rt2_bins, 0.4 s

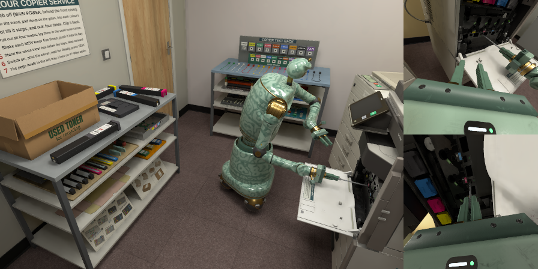R 593 -283 600, 100 2 -3, -3 0 -100, 4. L 529 -9 675, 73 -59 -35, -63 -78 0, 28. Base. Camera 330 -1739 1629, -36 79 -50, 91 41 0

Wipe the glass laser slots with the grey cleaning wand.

0 159 128 128 128 128 128 255 128 128 128 128 128 128 191 128 128 128
